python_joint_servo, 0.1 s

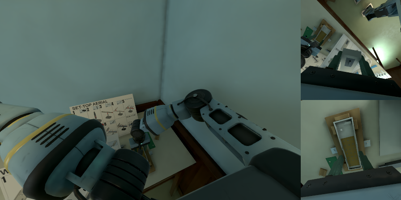R joints 98 13 -124 83 91 -56 67, 459 -75 55, 1 -1 -100, -7 100 -1, 48. L joints 112 5 -96 134 -89 96 -15, 232 34 274, 22 19 -96, -62 79 1, 51. Torso joints 504. Base. Camera 115 -27 668, 79 -25 -56, -31 -95 0
right.servo_j([1.719, 0.222, -2.168, 1.454, 1.591, -0.974, 1.170])
right.gripper.move(0.048)
left.servo_j([1.953, 0.094, -1.670, 2.332, -1.548, 1.671, -0.257])
left.gripper.move(0.051)
torso.move(0.504)
base.move(0.000, 0.000, 0.000)

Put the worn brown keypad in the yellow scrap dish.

right.servo_j([1.710, 0.216, -2.169, 1.442, 1.591, -0.976, 1.169])
left.gripper.move(0.041)
